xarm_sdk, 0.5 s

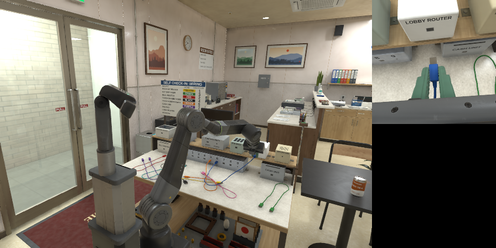R 656 -287 183, 64 0 -77, -1 -100 0, 14. Base. Camera -555 -516 656, 83 50 -24, 51 -86 2
arm.set_servo_cartesian([655.5, -286.9, 183.4, -179.9, -39.6, -0.5])
arm.set_gripper_position(106)
base.move(0.0, 0.0, 0.0)

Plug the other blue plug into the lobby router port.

arm.set_servo_cartesian([684.5, -285.0, 183.0, -179.8, -39.6, 0.7])
arm.set_gripper_position(0)
base.move(0.1, 0.0, 0.0)
